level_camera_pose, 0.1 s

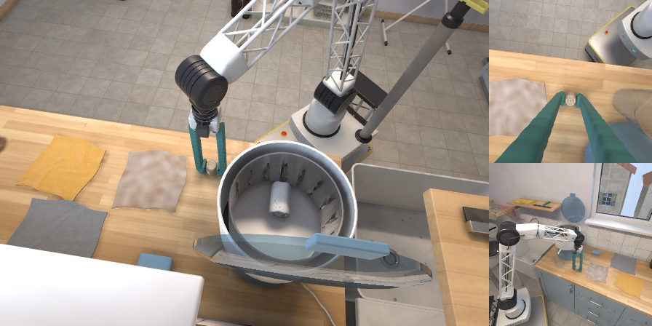R -72 877 454, 0 100 0, 99 0 -14, 39. Camera 913, 5 88 47, 100 -5 0
R482719364500600500599500486039

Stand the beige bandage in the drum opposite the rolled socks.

R482719364500600500599500486028
